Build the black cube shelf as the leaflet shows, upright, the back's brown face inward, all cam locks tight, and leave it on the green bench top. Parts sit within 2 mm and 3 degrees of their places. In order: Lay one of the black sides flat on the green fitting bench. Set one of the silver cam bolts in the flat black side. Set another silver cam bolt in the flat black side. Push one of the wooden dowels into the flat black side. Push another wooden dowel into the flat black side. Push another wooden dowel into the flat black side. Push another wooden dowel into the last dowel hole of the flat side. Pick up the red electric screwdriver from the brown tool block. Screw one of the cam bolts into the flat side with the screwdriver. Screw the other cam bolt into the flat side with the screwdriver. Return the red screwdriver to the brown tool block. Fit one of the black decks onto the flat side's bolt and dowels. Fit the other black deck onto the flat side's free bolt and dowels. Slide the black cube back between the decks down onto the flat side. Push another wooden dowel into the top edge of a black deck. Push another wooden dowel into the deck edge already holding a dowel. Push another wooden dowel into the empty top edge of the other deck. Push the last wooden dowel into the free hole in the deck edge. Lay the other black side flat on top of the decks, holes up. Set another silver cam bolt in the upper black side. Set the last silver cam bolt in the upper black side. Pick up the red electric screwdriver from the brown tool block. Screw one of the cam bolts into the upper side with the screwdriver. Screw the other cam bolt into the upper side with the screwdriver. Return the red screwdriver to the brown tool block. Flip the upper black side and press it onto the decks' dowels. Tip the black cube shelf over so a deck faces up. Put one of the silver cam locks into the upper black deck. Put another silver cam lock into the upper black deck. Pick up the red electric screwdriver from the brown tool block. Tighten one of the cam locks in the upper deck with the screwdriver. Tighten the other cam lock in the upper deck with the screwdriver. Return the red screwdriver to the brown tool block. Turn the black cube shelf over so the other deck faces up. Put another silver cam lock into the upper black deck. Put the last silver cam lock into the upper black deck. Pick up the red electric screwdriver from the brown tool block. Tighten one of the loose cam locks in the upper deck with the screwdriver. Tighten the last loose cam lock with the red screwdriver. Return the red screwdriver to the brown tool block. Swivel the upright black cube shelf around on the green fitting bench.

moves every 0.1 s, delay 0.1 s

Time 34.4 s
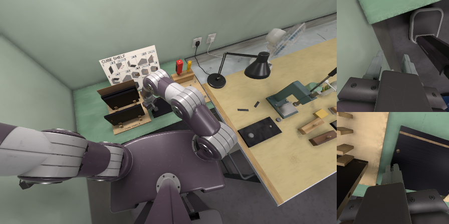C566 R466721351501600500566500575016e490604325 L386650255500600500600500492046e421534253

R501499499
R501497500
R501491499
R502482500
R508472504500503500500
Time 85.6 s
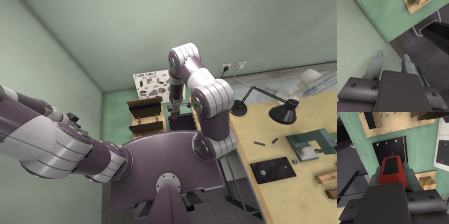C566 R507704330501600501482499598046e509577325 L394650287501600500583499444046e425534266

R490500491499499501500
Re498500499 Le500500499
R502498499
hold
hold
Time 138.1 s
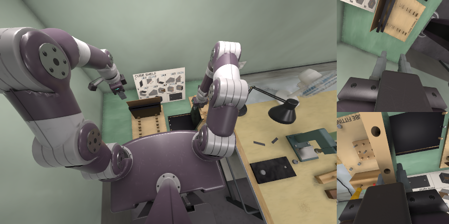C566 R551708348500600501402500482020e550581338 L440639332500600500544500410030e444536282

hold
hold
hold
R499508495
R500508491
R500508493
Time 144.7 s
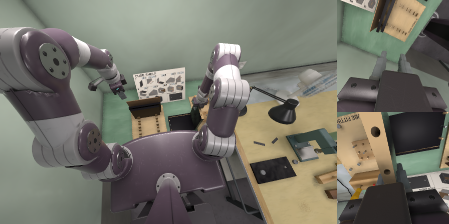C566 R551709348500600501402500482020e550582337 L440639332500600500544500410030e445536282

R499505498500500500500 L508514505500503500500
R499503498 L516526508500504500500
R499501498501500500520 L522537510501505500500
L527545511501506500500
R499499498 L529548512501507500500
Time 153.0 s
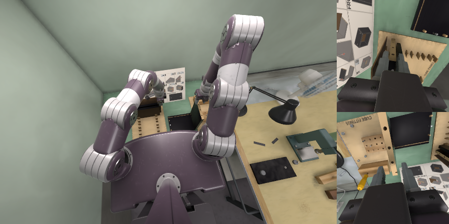C566 R551682346500600502402500482040e549557329 L484718362500600500519500402022e471603324

L499507501
L499504502
L498500503
L498499502
hold
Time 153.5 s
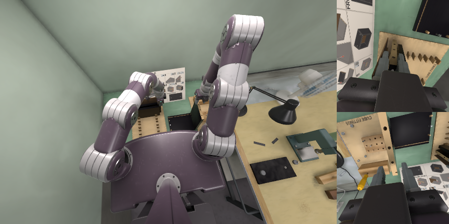C566 R550683346500600502402500482040e549557329 L483720363500600500519500402022e471606324

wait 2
L495499498
L489499496
L482499495
L477499494
L472499493
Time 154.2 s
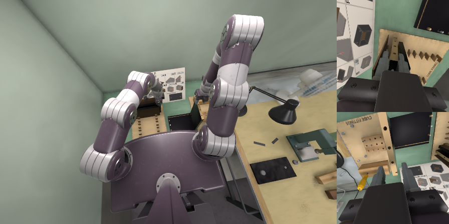C566 R550683346500600502402500482040e548557329 L478720362500600500519500402022e467604325

L468500492
L467499492
L467499492
L467499493
L468500493
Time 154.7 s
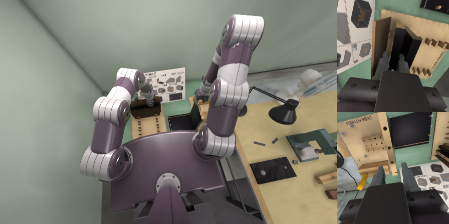C566 R551683346500600502402500482040e549557329 L462720359500600500519500402022e456601326

L476499494
L484500494
L492499496
L498499498500500501478
hold
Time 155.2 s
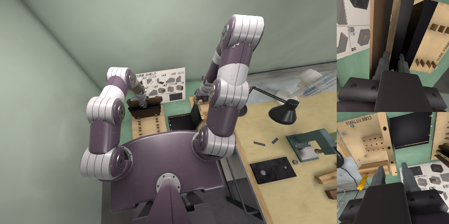C566 R551682346500600502402500482040e549557329 L453720357500600500519500402020e451600326

hold
hold
hold
hold
L499498499
L499493499
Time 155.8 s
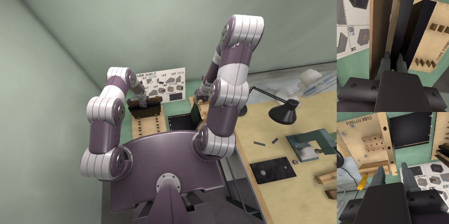C566 R551683346500600502402500482040e549557329 L453720357500600500519500402016e451600326

L499484499
L500467499
L500453498
L500444498
L500440499
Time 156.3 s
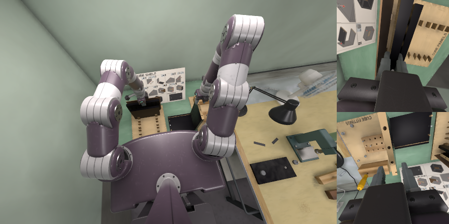C566 R551683346500600502402500482040e549557329 L453703356499600501519501402016e451584322

L500439500
L500440500
L499443499
L499449499
L500461499
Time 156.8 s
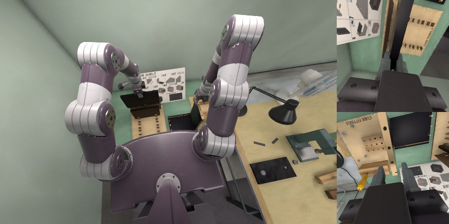C566 R551683346500600502402500482040e549557329 L453673356500600500519500402016e451562312

L500474499
L500487499
hold
hold
hold
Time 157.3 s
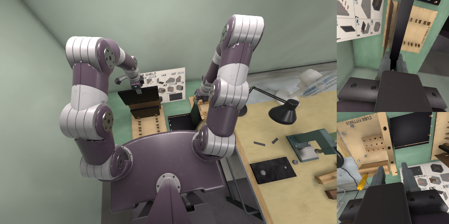C566 R551683346500600502402500482040e549557329 L453667356500600500519500402016e451558309

R495499501503494499504 L495496494500499500500
R490498504507488498500 L490494488500498500500
R484497507510483497500 L484491481500496500500
R480496510513479497500 L480490476500495500500
R478496512515477496500 L477489472500495500500
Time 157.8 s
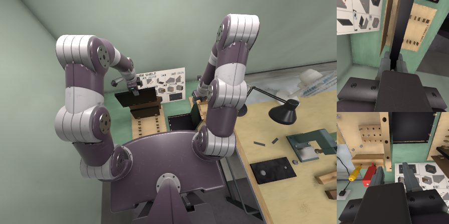C566 R545682349501599516409508460044e544556328 L448664350500600501524501403016e447554304

R474496514518473495500 L472486465500493500500
R471495516521470494500 L466483459499490500500
R468495515523469493500 L463482455499488500500
R467494515524469492500 L463482455499487500500
R468494513524469491500 L464483455499485500500
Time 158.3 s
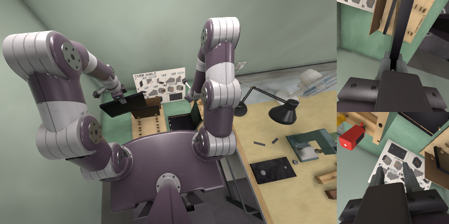C566 R530680358495587550443538428044e533561331 L431657330500600501541501409016e439543289

R470494512525470490500 L464483457499484501500
R470495510525470488500 L467483459499484501500
R471495509525470488500 L472485464499486500500
R471494507525470487500 L480489474499489500500
R471494506526471487500 L487493484499493501500
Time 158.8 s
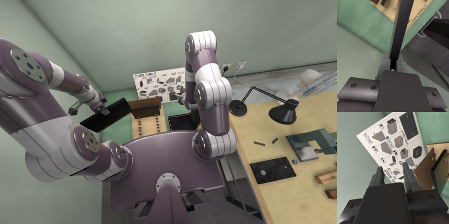C566 R514677363476561575495577436044e525576338 L415650311501600501563500423016e435537275

R471495505526472487500 L495496493500497501500
R471495503526472487500
R471495501527472487500 L501498499
R471495500528473487500
R470495498528474488500
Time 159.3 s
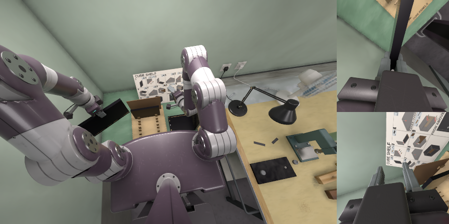C566 R499675365448533579538592486044e524591342 L414650309500600501565501424016e434536273

R470495496529474488500e511519491 Le500499500
R470496495528474489500
R470496494528473490500
R470496494527473491500
R470497493527472492500
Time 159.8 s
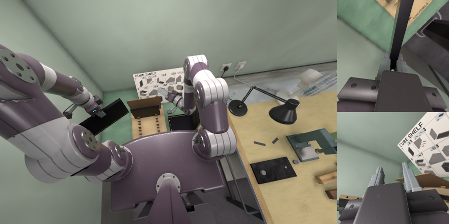C566 R482672363419510558545573551044e528599341 L414649309500600501565501424016e434536273

R471497492526472493500
R471498490525472495500
R472498489523471497500
R473499487522471498500
R474500484520471499500
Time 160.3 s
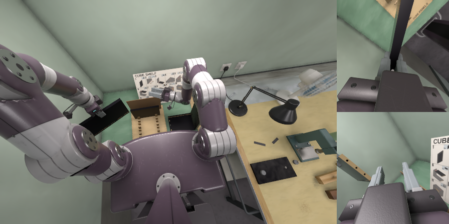C566 R466672358401499513512538592044e527604342 L414649309500600501565501424016e434536273

R474500481519470500500
R475500477517469501500
R476500474515469502500
R477500470513469503500
R477499466511470504500
